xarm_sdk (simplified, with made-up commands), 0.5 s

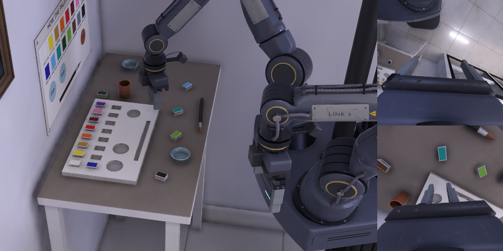R 407 -386 56, 0 0 -100, -23 97 0, 32. L 261 241 270, 0 0 -100, 0 100 0, 110. Base. Camera 643 1154 1209, -17 -76 -62, -98 20 3
right.set_servo_cartesian([406.9, -385.8, 56.1, 179.9, 0.3, -166.6])
right.set_gripper_position(246)
left.set_servo_cartesian([260.9, 240.7, 269.9, 180.0, -0.1, 180.0])
left.set_gripper_position(850)
base.move(0.0, 0.0, 0.0)

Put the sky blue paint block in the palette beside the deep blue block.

right.set_servo_cartesian([303.1, -493.8, 52.5, 180.0, 0.1, -150.5])
left.set_servo_cartesian([260.6, 240.6, 269.8, 180.0, -0.1, 180.0])
